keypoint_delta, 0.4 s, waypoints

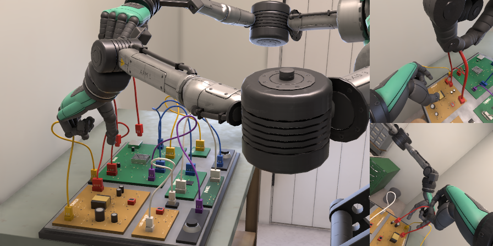R -114 218 960, -24 87 -43, -15 -47 -87, 0, tips 17 40 108, 19 53 109, 7 45 63, -11 43 56, -22 42 51. L -159 342 926, 15 93 33, 90 1 -43, 26, tips 15 -19 124, 15 -75 126, 6 -44 74, -10 -40 66, -22 -39 60. Base. Camera 514, 0 32 95, 100 0 0

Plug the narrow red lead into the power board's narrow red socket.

R500500500t501510494i501492495m500500500r500500500l500500500 L525511561491508464512513457t500493500i500509500m500500500r500500500l500500499 B500500500
